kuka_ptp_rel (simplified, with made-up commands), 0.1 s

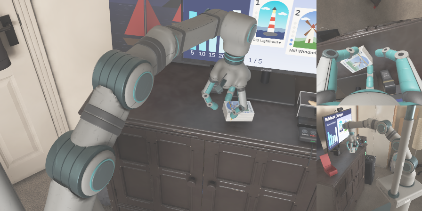R joints -27 36 7 62 4 78 -66, 632 256 73, -7 4 -100, -5 100 4, 59, tips 0 -45 178, 26 15 175, -35 24 178. Camera 53 -435 862, 33 68 -66, 88 -48 -5

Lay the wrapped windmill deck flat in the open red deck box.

GRIP(43.8)
